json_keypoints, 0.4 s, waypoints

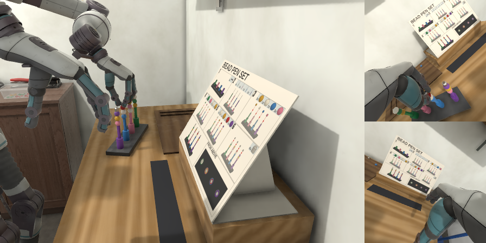R 489 -348 289, 0 0 -100, 100 0 0, 119, tips 21 -14 152, 30 130 154, 6 130 155. L 480 138 176, -1 2 -100, -100 2 1, 3, tips 22 -45 153, 34 -69 155, 9 -67 154. Base. Camera 720 -845 482, -1 93 -37, 100 1 -1
{"right": {"points": [488.9, -348.2, 409.3, 419.2, -348.4, 289.4, 558.2, -348.6, 289.3], "thumb": [21.3, -13.6, 151.9], "index": [29.9, 129.6, 153.6], "middle": [5.7, 130.3, 154.5]}, "left": {"points": [480.5, 136.0, 295.7, 468.2, 138.2, 175.8, 491.3, 137.7, 175.6], "thumb": [21.6, -44.7, 152.8], "index": [33.8, -69.2, 154.7], "middle": [9.1, -67.3, 154.1]}, "base": [0.0, 0.0, 0.000]}

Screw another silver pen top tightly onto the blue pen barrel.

{"right": {"points": [489.0, -348.2, 408.4, 419.2, -348.4, 288.6, 558.2, -348.6, 288.2], "thumb": [21.2, -13.5, 151.9], "index": [30.0, 129.5, 153.6]}, "left": {"points": [481.5, 140.4, 295.2, 472.9, 147.5, 175.3, 487.8, 134.1, 175.1], "thumb": [22.4, -56.7, 149.5], "index": [32.0, -62.6, 151.9], "middle": [8.6, -62.3, 152.0]}, "base": [0.1, 0.0, 0.000]}
